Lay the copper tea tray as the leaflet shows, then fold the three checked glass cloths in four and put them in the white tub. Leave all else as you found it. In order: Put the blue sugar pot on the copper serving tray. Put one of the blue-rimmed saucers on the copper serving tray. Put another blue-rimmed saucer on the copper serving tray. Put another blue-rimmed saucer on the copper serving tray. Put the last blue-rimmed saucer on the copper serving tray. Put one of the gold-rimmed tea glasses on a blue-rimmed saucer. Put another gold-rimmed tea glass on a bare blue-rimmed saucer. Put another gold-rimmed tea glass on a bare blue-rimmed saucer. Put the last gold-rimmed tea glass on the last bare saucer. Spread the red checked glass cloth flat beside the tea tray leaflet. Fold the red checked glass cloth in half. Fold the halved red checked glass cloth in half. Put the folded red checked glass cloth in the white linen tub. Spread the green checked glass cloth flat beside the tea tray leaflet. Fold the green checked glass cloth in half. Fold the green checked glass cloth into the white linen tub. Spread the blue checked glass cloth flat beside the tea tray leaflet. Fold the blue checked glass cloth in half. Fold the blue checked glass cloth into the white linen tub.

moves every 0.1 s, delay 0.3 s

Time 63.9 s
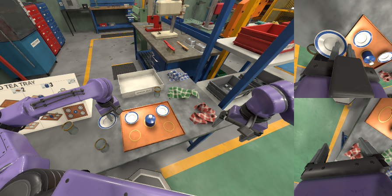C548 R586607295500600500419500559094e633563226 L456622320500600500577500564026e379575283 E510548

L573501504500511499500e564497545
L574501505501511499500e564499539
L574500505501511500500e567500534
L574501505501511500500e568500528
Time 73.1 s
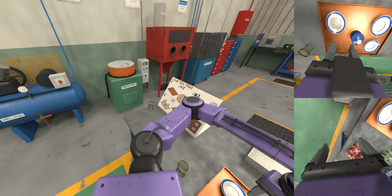C535 R584611160500600500537500593094e529567098 L591619266500600500539500408043e553579339 E586535

E498500
E485503
E460507
E427513
E394518
E366523
E346527
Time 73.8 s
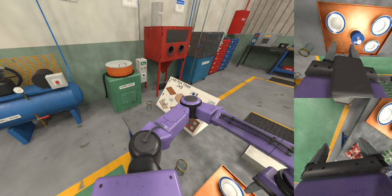C536 R587611164500600500533500594094e534567100 L590618271500600500543500410043e548579342 E583536

E335529
E333529
E340528
E357525
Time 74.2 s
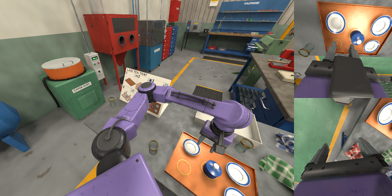C541 R607609212500600500486500599094e590565131 L560617308500600500580500440043e490577352 E556540

E382521
E414515
hold
hold
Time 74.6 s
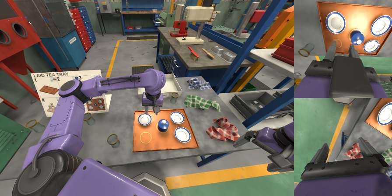C547 R594607282500600500428500569094e631563208 L498614329500600500600500502043e416574320 E517547

hold
hold
hold
hold
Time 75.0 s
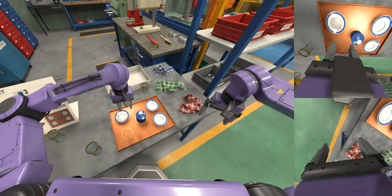C550 R575606308500600500411500545094e632562247 L470613324500600500595500530043e394573293 E501550

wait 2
B499500495
B497500486
B494500475
B492500466
R501500498 B490500457
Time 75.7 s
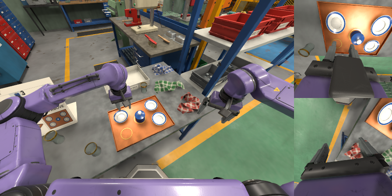C550 R575606308500600500410500545094e632562248 L469613324500600500595500531043e394573292 E500550

L501500500 B489501449
R501500499 L501500500 B487501441
B485501434
B484501429
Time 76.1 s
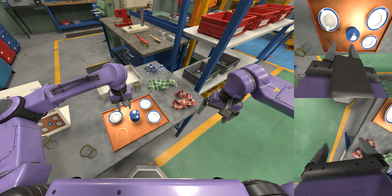C550 R575606308500600500411500545094e632562248 L469613324500600500595500531043e393573292 E500550

R501499498501501500500 L501499499 B483501423
B482501419
B481502415
R500500499500500500500 B480502413
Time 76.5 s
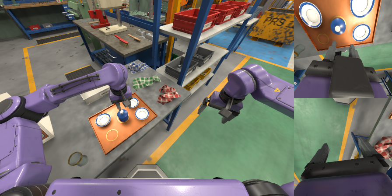C550 R575606308500600500411500545094e632562248 L470613324500600500595500531043e394573292 E500550

B480502412
B480502414
B481502415
B482502417
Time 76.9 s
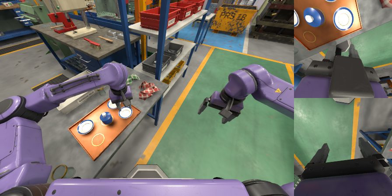C550 R575606308500600500411500545094e632563247 L470613324500600500595500531043e394573292 E500550

B483502421
B483502425
R499499500 B484501431
R499499500 B486501438
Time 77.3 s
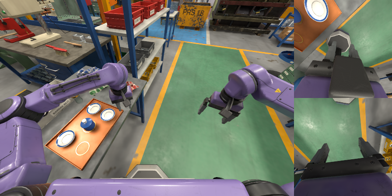C550 R575606308500600500411500545094e632563248 L470613324500600500595500531043e394573292 E500550

B488501446
B490501452
R499500501 B492501461
L499500500 B494501470
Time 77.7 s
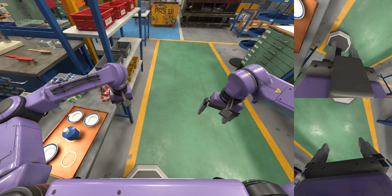C550 R575606308500600500411500545094e632563248 L470613324500600500595500531043e394573293 E500550

R499500501 B496501481
B498501490
R498500501 L498501500 B498501497
B495501499
